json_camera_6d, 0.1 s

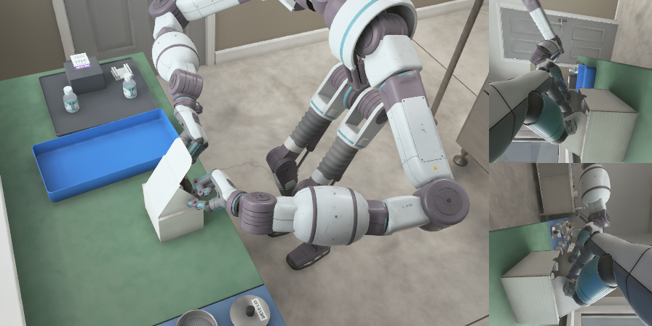R -192 10 1475, -49 87 -4, 70 37 -61, 0, tips 23 48 151, 25 65 155, 9 56 79. L -142 96 1402, -82 32 47, 5 87 -50, 0, tips 20 -47 151, 25 -65 155, 9 -56 78. Base. Camera 1234, 5 -68 -73
{"right": {"position": [-0.192, 0.010, 1.475], "rotation": [0.520, 0.327, 0.789, 0.699, 0.369, -0.613], "gripper": 0.000, "thumb": [0.023, 0.048, 0.151], "index": [0.025, 0.065, 0.155], "middle": [0.009, 0.056, 0.079]}, "left": {"position": [-0.142, 0.096, 1.402], "rotation": [0.564, 0.386, 0.730, 0.050, 0.867, -0.496], "gripper": 0.000, "thumb": [0.020, -0.047, 0.151], "index": [0.025, -0.065, 0.155], "middle": [0.009, -0.056, 0.078]}, "base": [0.000, 0.000, 0.000]}

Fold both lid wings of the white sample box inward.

{"right": {"position": [-0.193, 0.012, 1.476], "rotation": [0.523, 0.322, 0.789, 0.699, 0.368, -0.613], "gripper": 0.000, "thumb": [0.022, 0.048, 0.151], "index": [0.025, 0.064, 0.155], "middle": [0.009, 0.056, 0.079]}, "left": {"position": [-0.143, 0.097, 1.403], "rotation": [0.565, 0.369, 0.738, 0.077, 0.867, -0.492], "gripper": 0.000, "thumb": [0.023, -0.055, 0.149], "index": [0.027, -0.052, 0.150], "middle": [0.009, -0.056, 0.078]}, "base": [0.000, 0.000, 0.000]}
